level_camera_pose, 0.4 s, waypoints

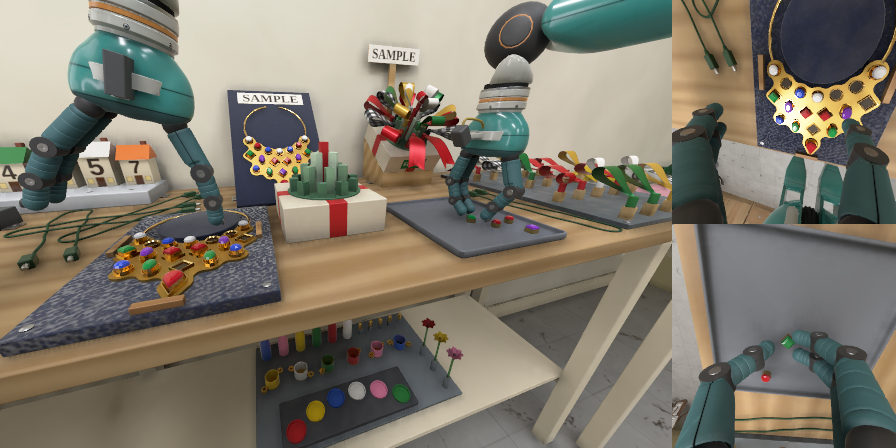R 236 130 381, 0 100 0, -47 0 88, 19, tips 0 -19 145, 12 17 146, -12 17 146. L -210 77 244, -24 97 -7, 92 25 29, 126, tips 0 75 146, 12 -74 147, -12 -74 147. Base. Head -16 23. Camera 1010, 0 38 92, 100 0 0
R559532345500600500453500588019t500500500i500500500m500500500 L447519311476597493592525529126t500500500i500500500m500500500 B500500500 E500500

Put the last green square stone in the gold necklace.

R559535345500600500453500589022t500499500i500502500m500502500
